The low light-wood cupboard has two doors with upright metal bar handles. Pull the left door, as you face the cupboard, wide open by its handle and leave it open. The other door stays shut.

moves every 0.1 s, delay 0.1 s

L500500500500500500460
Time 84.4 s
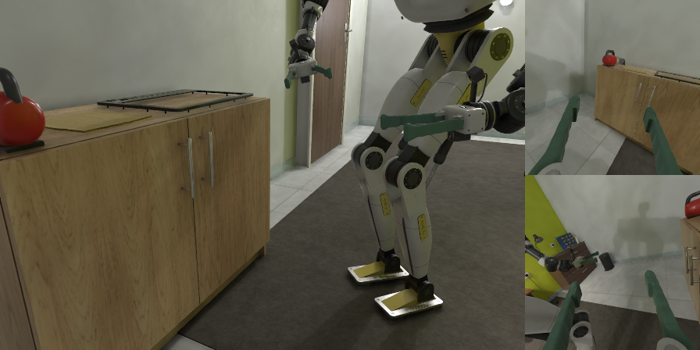C519 R537526567502516401403522501124e556452690 L567542449401511497498504600124e679462450

R500500502 L495500502500501499460
R500500505 L488500505500502498460
R500500510 L477500508499503496500
R500500515 L467501513499505494460
R500500521 L458501516498507493460
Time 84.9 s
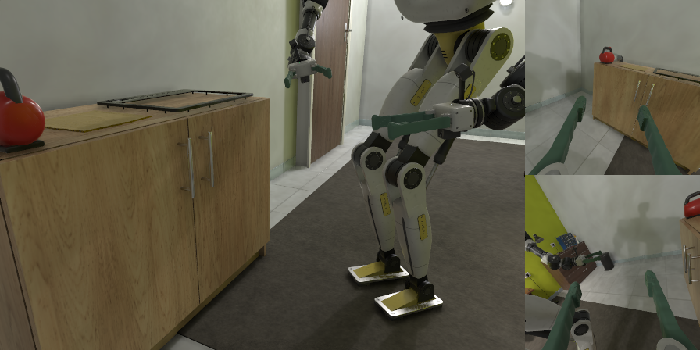C519 R537526570502516401403522501124e556451691 L560542452401515500501504600095e677462448

R501500525 L453501518498508491467
R501500528 L451501518498508490500
R500500530 L451501519498509490500
R500500531 L451501519498509491500
R501500531 L450500519499508491500
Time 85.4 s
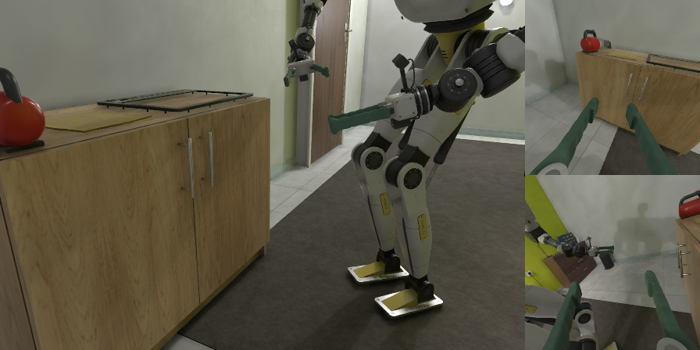C519 R537526584502516401403522501124e558445697 L534542461406530513516507598055e663464437

R501500530 L451500519499508491500
R501500529 L451500519498509490500
R501501526 L451501519498509490500
R500501521 L451501519498508490500
R500500516 L452501518498508491500
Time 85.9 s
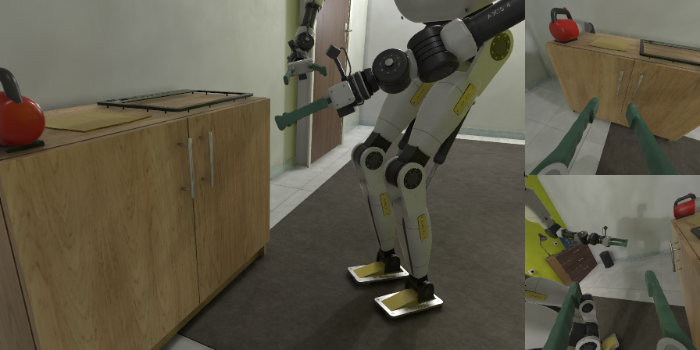C519 R538526599502516401403522501124e560439702 L508543472415546526532506595055e640468433

R500500511 L451500519499508491500
R500500506 L451500518499508490500
R500500502 L452500519498509490500e438497510
L456500517498508491500
L462500516499506492500
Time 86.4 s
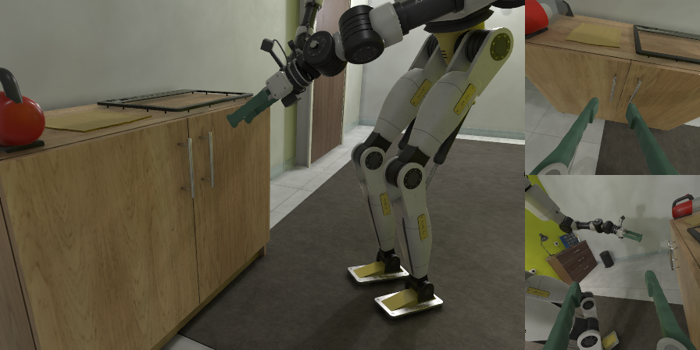C519 R538526603502516401403522501124e560437703 L482543482428560536546503589055e610469435

L470500511499505494500
L479500508499504496500
L488500504499502497500
L495500502
hold
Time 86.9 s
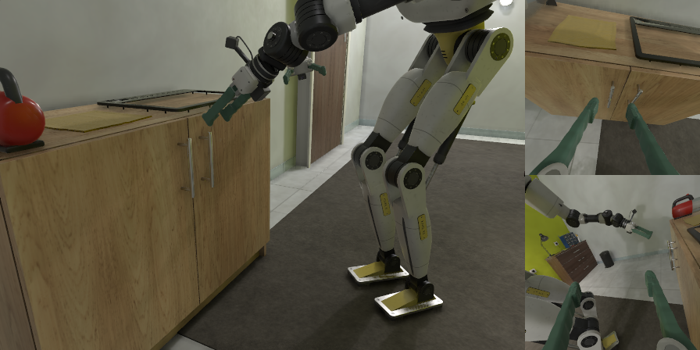C519 R538526603502516401403522501124e560437703 L470543487436566539552500585055e589465441

L500500500
hold
R501503500 L501503500
R502508501e499507500 L502510500e499505494
R502515501500500499500e498514501 L503518501e497511489
R502521501e498520501 L503524501e496517488
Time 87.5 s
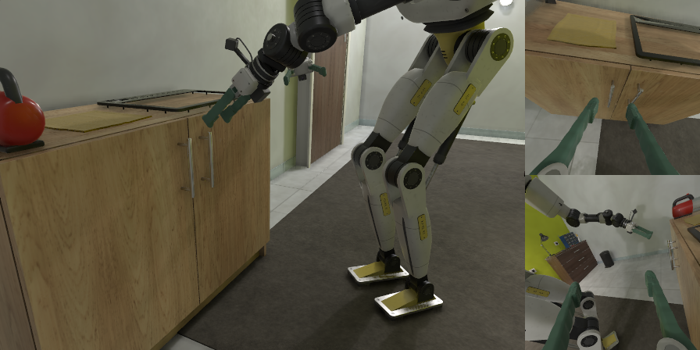C519 R538527603502516401403522501124e560439703 L470545487436566539552500585055e588465440

R501525500e498523499 L500525501500500500500e495519492
R500526500e498524498 L500526500e495520494
R499523500e498522499 L499522499e497519494
R499518500e498518501 L500517499e498518493
R500518500e498517501 L499516500e498518494
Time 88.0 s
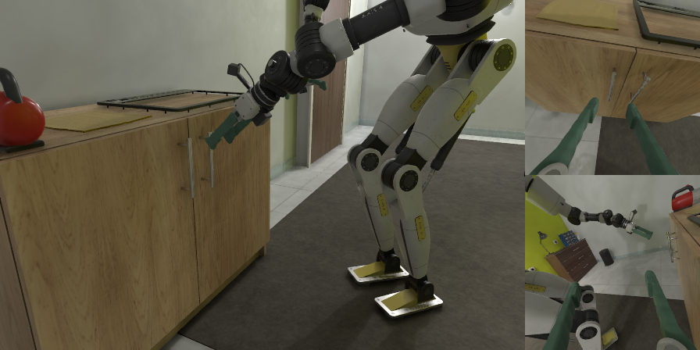C519 R539540604503515401403523501124e559451702 L471559487437567539552500585055e586475436

R499519500e498518501 L500519500e498518495
R499520500e498519500 L499520500e497518495
R499520499e498520500 L498519499e497518496
R499519499e499519500 L499518500e498518496
R499519500e499519500 L499518500e498518496
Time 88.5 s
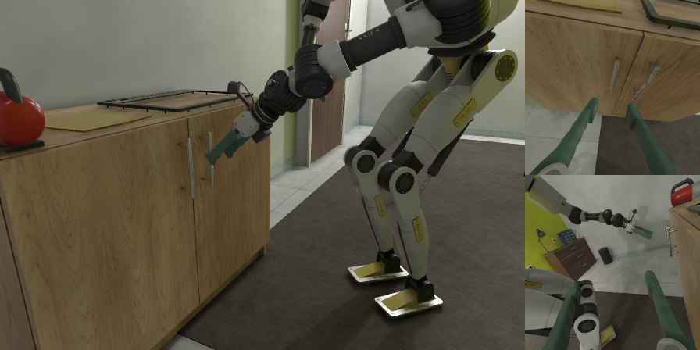C519 R538551604502516401403523501124e558461702 L470569487436567539552500585055e585485433

R500520500e499519500 L499519500e497518496
R499519500e498518500 L499518499e497517494
R498514499500500501500e498515502 L498512499500500501500e498515492
R499507500e499508502 L499506499e498508493
R499502500 L499501500
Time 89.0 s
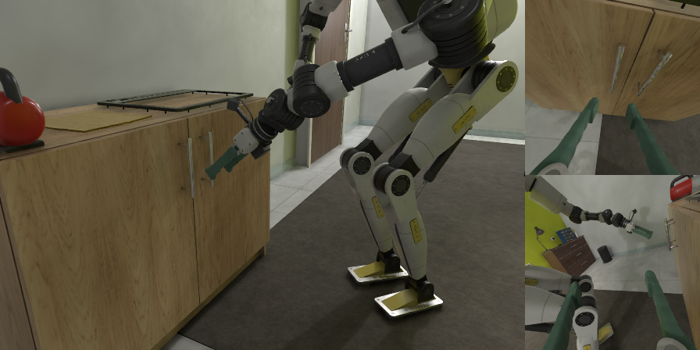C519 R538560603502515401403523501124e557471702 L470578487436566539552500585055e584494430

hold
hold
hold
hold
L500500500
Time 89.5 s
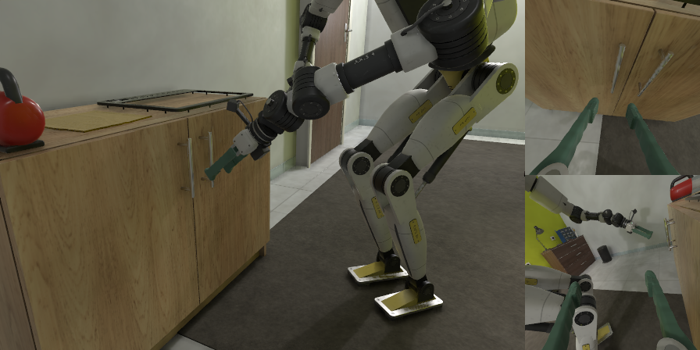C519 R538561603502516401403522501124e557471703 L470578487436566539552500585055e583494430

R501502500
R501503500e500503500 Le500502498
R500505500e500504500
R500506500e499505500 Le501504496
R500507500e499507500 Le501505495
R500509500e500508500 Le501506495
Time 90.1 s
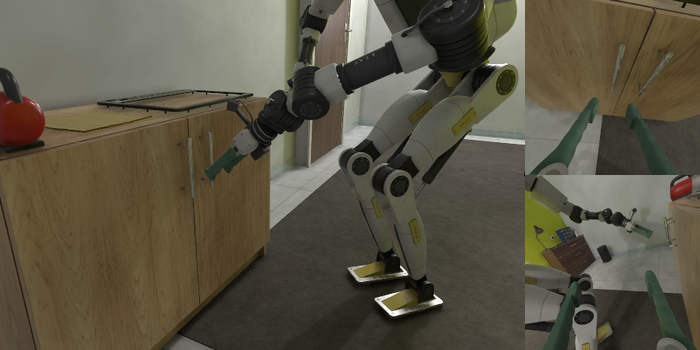C519 R538563603502516401403522501124e557473703 L469578487436566539552500585055e583495429

R500510500e500509500 Le501507494
R500511500e499510500 Le501508494
R500512500e499512500 L500499500e501509494
R500513500e499513500 Le501509493
R500515500e499514500 Le501510492
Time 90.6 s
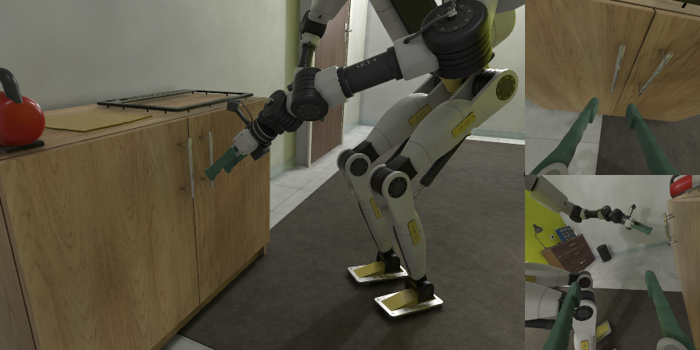C519 R538568603502516401403522501124e557479702 L469578487436566539552500585055e584499426

R500516500e498515500 Le501511492
R500517500e498516500 Le500512492
R500519501e498517500 L499499500e500513492
R500520500e498518500 Le500513491
R501520500e498519500 L500499501e499514491
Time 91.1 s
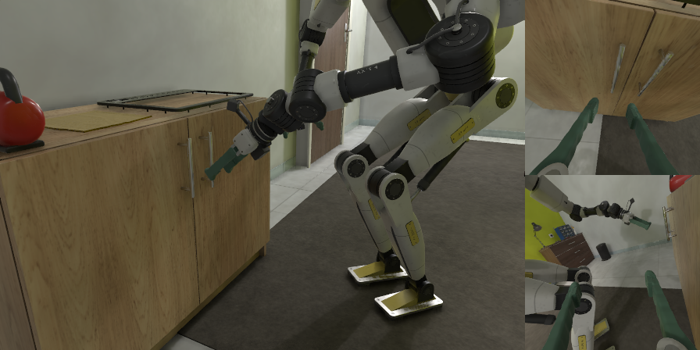C519 R538577603502515401403522501124e556487702 L470578486436566539552500585055e584505421

R500520500e498519500 Le499515490
R500521500e497520500 Le498515490
R500522500e497521500 Le498515491
R500523500e497521499 Le498515491
R500523500e497522499 Le497515491
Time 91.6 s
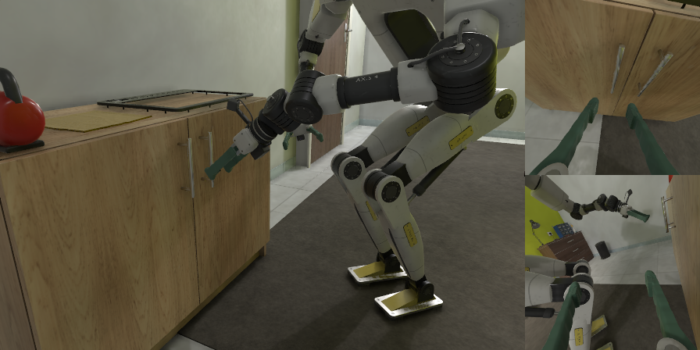C519 R538589603502516401403522501124e554498702 L470578487436566539552500585055e583513416

R500523500e497522499 Le496516491
R500524500e497522499 Le496516491
R500524500e496522499 Le495515491
R500522500e496521500 Le495516492
R500521500e497520501 Le494516492
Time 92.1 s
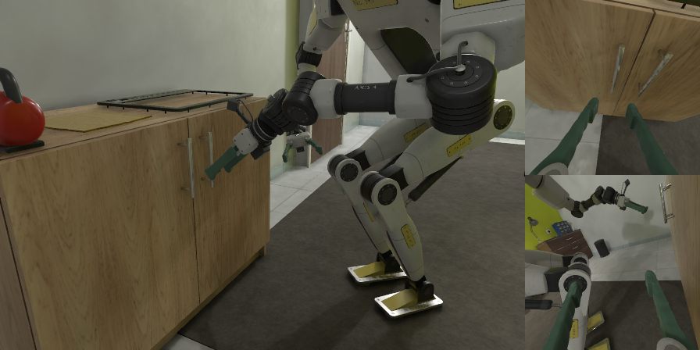C519 R538601603502515401403522501124e553510701 L470578487436566539552500585055e581522412

R500521500e497520501 Le493516492
R500521500500500499500e496521500 Le492515492
R499521500e496520500 Le492515492
R499520500e496519501 Le491515492
R500521500e496520501 Le491515493
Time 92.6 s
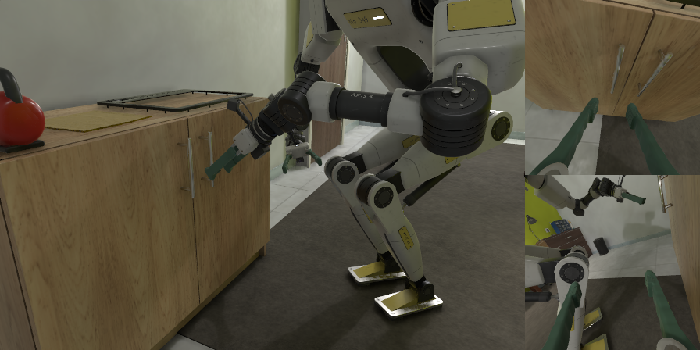C519 R538613603503515401403523501124e551521701 L470578487436566539552500585055e578530407

R500521500e496520500 Le490514493
R500520500e496519500 Le490514493
R500520500e496519501 L500501500e489513494
R500520500e496519500 Le489513494
R500519500e496519500 Le488512494
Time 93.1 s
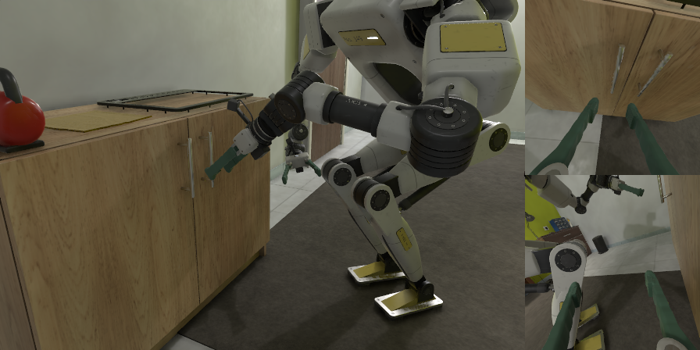C519 R538624603503516401403523501124e548532702 L470578487436566539552500585055e573538404

R500518500e496518501 Le488511494
R500518500e496517501 Le488510495
R499517500500500501500e496517500 Le488509495
R500515499e496516500 Le488509496
R500514499e498514500 L499501500e490507497
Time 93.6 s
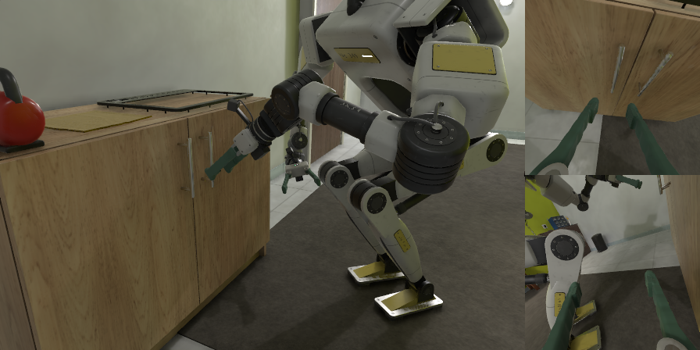C519 R538633603502516401403523501124e546542702 L470578487436566539552500585055e566544401

R500513500e499513499 Le492505497
R500513501e499512499 Le493504498
R500512500e499511499 Le494504498
R500510500e499509499 Le495503499
R500508500e500508499 Le497503499
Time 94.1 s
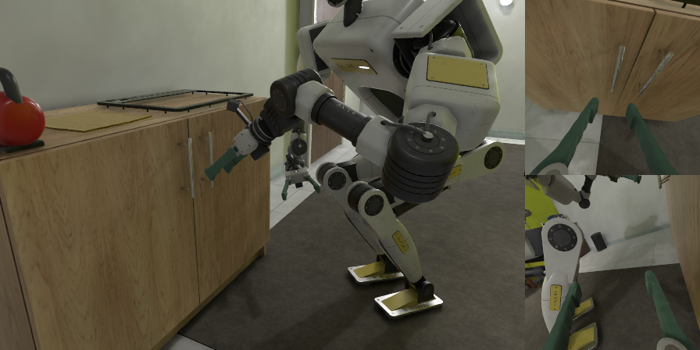C519 R538640603502516401403522501124e545548701 L469578487436566539552500585055e562547399

R500507500e500507499
R500506500
R500505500
R500504500e500503499 Le500501500
hold
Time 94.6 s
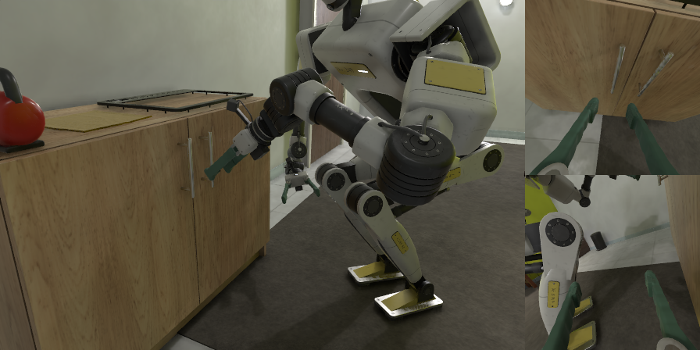C519 R538644603502515401403522501124e545551701 L469578487436566539552500585055e561547399

hold
hold
L495501504
L488501508
L480501512
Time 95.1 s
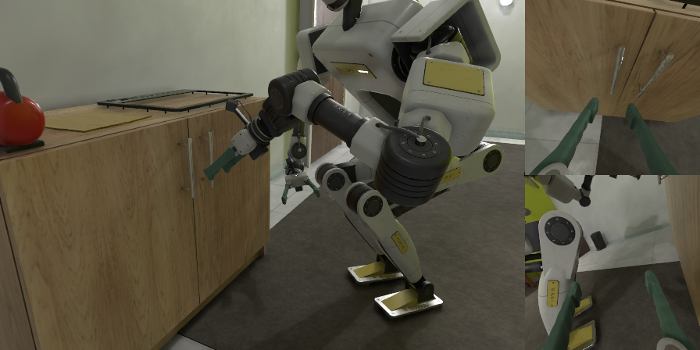C519 R538644603502516401403522501124e545552701 L468578488436566539552500585055e560548400

L474501515
L471500517500501500500
L472500517
L476500515
L480500513
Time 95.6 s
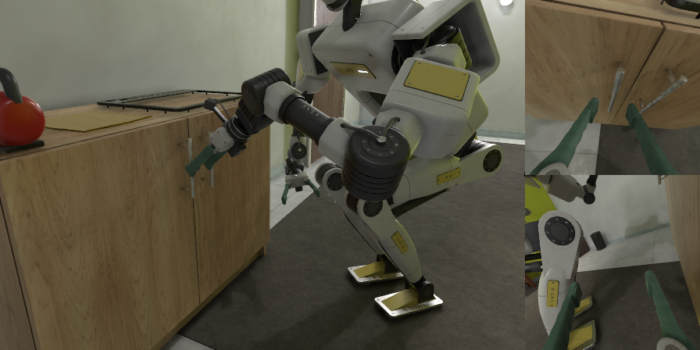C519 R538644603502516401403522501124e545552701 L454579496437566540553500585055e548550409

L485500509
L489499506
hold
L498500501
hold
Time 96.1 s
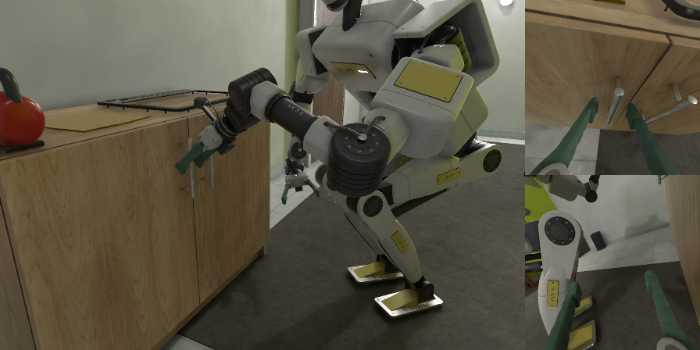C519 R538644603502516401403522501124e545552701 L448578500437566540553500585055e541550414

hold
L501500500500500500460
L501500500500500500460
L500500500500499500460
L500500500500499500460
L500500500500500500461
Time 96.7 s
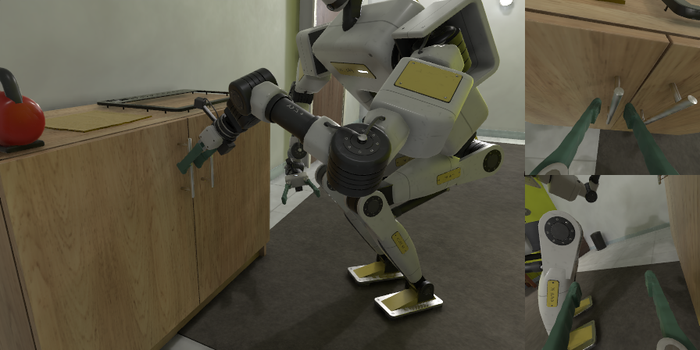C519 R538644603502516401403522501124e545552701 L448578500436566540553500585039e541550414

hold
hold
hold
L501500500
L505500497
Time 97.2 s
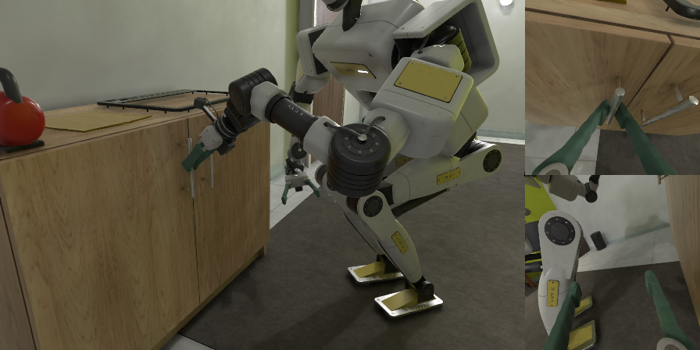C519 R538644603502516401403522501124e545552701 L448578500436566539553500585011e541550414

L511500493
L518500488500500500500
L524500483
L530500477
L534500472
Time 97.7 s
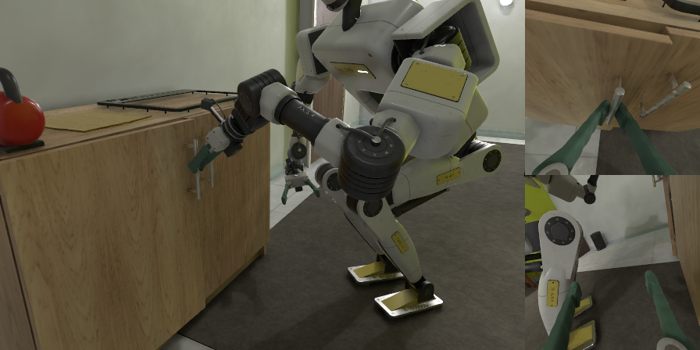C519 R538644603502516401403522501124e545552701 L454578495436566540553500585011e547550409

L537500466
L538500461500500500500
L537500458
L535500457
L532500455e557474475
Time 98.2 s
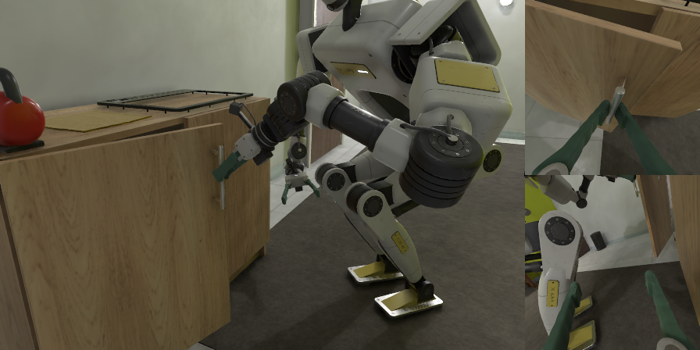C519 R538644603502516401403522501124e545552701 L474578477436565541554500584011e572546393

L530500453e559468478
L527500451e557464483
L524500450499500500500
L522500449
L519500448
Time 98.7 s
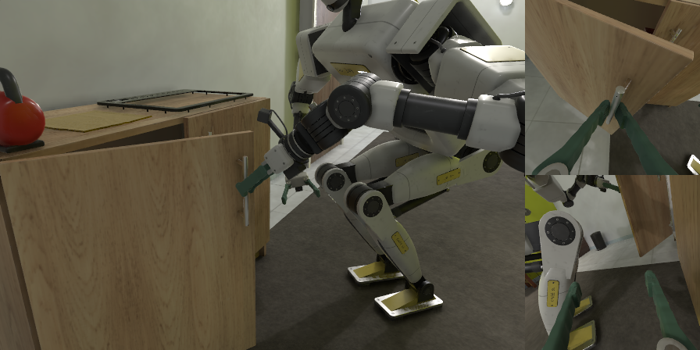C519 R538644603502516401403522501124e545552701 L489578452437565542555500583011e603529383

L516500446500499500500
L513500445
L510500444
L507500445
L504500444499499500500
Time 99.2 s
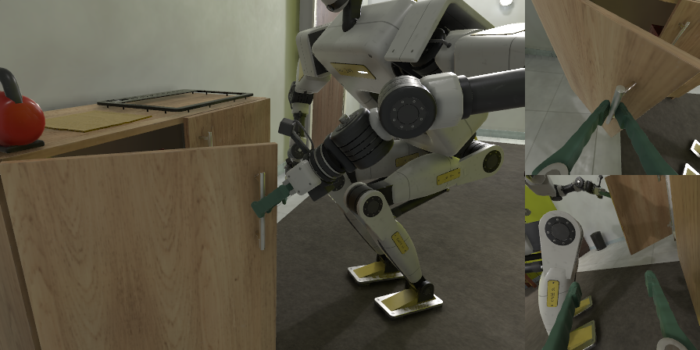C519 R538644603502516401403522501124e545552701 L498578423437565543556499583011e620508382

L501500444
L497501443
L494501444
L491501445
L489501447500499501500e474527498
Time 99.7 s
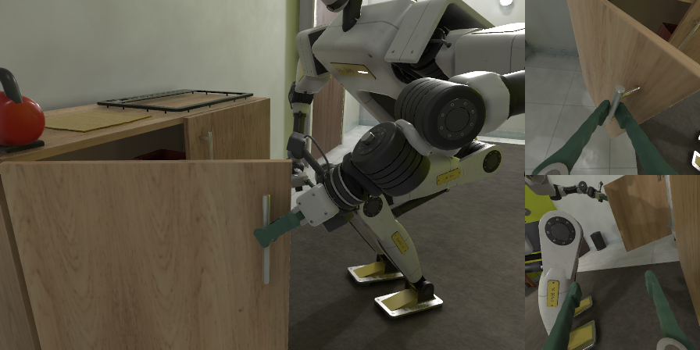C519 R538644603502516401403522501124e545552701 L499578394437565543557500582011e619510382

L488501454e469525499
L488501460
L488501465
L489501472
L490501479
